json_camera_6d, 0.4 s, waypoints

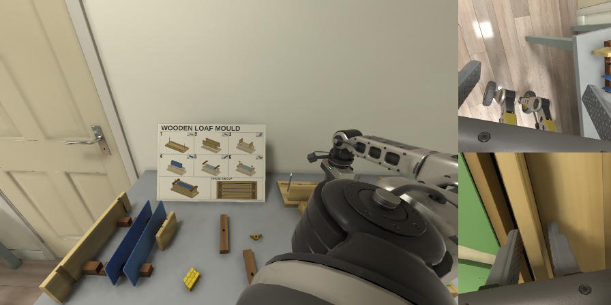R 362 144 609, 0 88 48, 4 -48 88, 28. L -458 219 -28, -11 66 74, 43 -65 63, 110. Base. Head -56 29. Camera 1328, 0 -88 -48
{"right": {"position": [0.362, 0.144, 0.609], "rotation": [-0.999, -0.016, 0.031, 0.035, -0.479, 0.877], "gripper": 0.028}, "left": {"position": [-0.458, 0.219, -0.028], "rotation": [-0.899, -0.385, 0.211, 0.425, -0.646, 0.634], "gripper": 0.110}, "base": [0.000, 0.000, 0.000], "head": [-0.976, 0.499]}

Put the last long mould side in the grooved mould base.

{"right": {"position": [0.360, 0.104, 0.587], "rotation": [-1.000, -0.012, 0.023, 0.026, -0.479, 0.877], "gripper": 0.028}, "left": {"position": [-0.458, 0.219, -0.028], "rotation": [-0.899, -0.385, 0.211, 0.425, -0.646, 0.634], "gripper": 0.110}, "base": [0.000, 0.000, 0.000], "head": [-0.976, 0.499]}
